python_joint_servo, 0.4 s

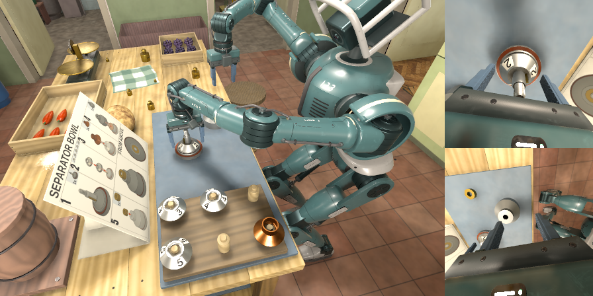R joints 135 46 -117 110 121 -88 132, 400 -201 188, 1 0 -100, -97 -25 -1, 68. L joints 98 1 -100 55 102 -87 152, 556 -9 62, 1 2 -100, 99 16 1, 96. Torso joints 246. Base. Camera 486 682 676, -6 -72 -69, -99 11 -3
right.servo_j([2.363, 0.808, -2.037, 1.921, 2.103, -1.531, 2.299])
right.gripper.move(0.068)
left.servo_j([1.716, 0.018, -1.746, 0.956, 1.775, -1.524, 2.647])
left.gripper.move(0.096)
torso.move(0.246)
base.move(0.000, 0.000, 0.000)

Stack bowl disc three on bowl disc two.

right.servo_j([2.362, 0.808, -2.038, 1.923, 2.102, -1.529, 2.300])
left.servo_j([1.832, 0.082, -1.709, 0.946, 1.841, -1.641, 2.554])
torso.move(0.247)
